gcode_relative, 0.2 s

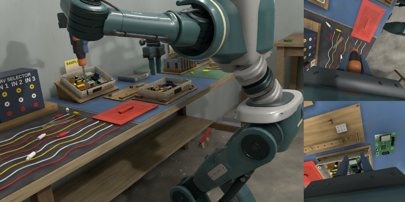R 440 -74 78, -1 0 -100, 0 -100 0, 35. L 397 365 255, -1 -1 -100, -99 -13 1, 29. Base. Camera -393 971 376, 61 -73 -31, -78 -62 -8

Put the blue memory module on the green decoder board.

T1 G91 G1 X-40.8 Y-11.5 Z-0.6 A0.0 B-0.2 C0.0 S33.3
T2 G91 G1 X0.0 Y0.0 Z0.0 A0.0 B0.0 C0.0 S0.0
